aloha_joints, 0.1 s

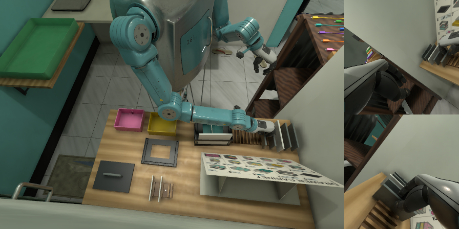R joints 23 5 -32 70 17 -29 -3, 545 -33 62, 28 16 -95, 82 47 33, 5, tips 15 36 125, 21 56 126, 4 56 126. L joints 12 12 -35 132 -19 -106 41, 390 152 227, 8 7 -99, -96 -25 -9, 16, tips 15 -31 124, 21 -62 125, 4 -62 125. Torso joints 419. Base. Camera 420 -530 878, -32 36 -88, 81 58 -6
[0.211, 0.209, -0.606, 2.312, -0.338, -1.847, 0.720, 0.17, 0.015, -0.031, 0.124, 0.021, -0.062, 0.125, 0.004, -0.062, 0.125, 0.406, 0.086, -0.567, 1.223, 0.301, -0.507, -0.056, 0.05, 0.015, 0.036, 0.125, 0.021, 0.056, 0.126, 0.004, 0.056, 0.126, 0.419, 0.000, 0.000, 0.000]

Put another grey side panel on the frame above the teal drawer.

[0.211, 0.209, -0.607, 2.312, -0.339, -1.847, 0.720, 0.17, 0.015, -0.031, 0.124, 0.021, -0.062, 0.125, 0.004, -0.063, 0.125, 0.437, 0.074, -0.565, 1.231, 0.288, -0.649, -0.039, 0.00, 0.015, 0.040, 0.123, 0.021, 0.053, 0.124, 0.004, 0.055, 0.125, 0.419, 0.000, 0.000, 0.000]
